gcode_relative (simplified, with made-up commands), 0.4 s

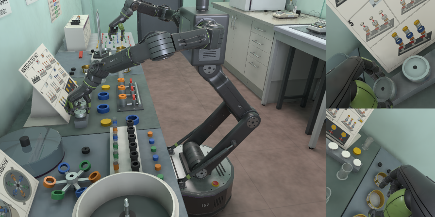R 441 -353 1015, 0 0 -100, 100 -1 0, 31, tips 15 15 124, 15 79 126, 6 44 74, -10 40 66, -21 39 59. L 627 243 843, 0 0 -100, -100 1 0, 46, tips 15 -16 125, 24 -77 125, 6 -77 125, -10 -40 66, -21 -39 59. Base. Camera 456 1321 1409, -16 -87 -47, -98 18 1

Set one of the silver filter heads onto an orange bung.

T1 G91 G1 X0.0 Y0.0 Z0.0 A0.0 B0.0 C0.0 S30.8
T2 G91 G1 X-0.3 Y-0.5 Z32.4 A0.0 B0.0 C0.0 S29.2
T2 M100 (thumb) 0.4 -11.0 -2.4
T2 M100 (index) -0.4 7.8 -1.1
T2 M100 (middle) 0.0 7.1 -1.8
T2 M100 (ring) 0.0 0.1 -2.8
T2 M100 (little) 0.9 -1.1 -3.3
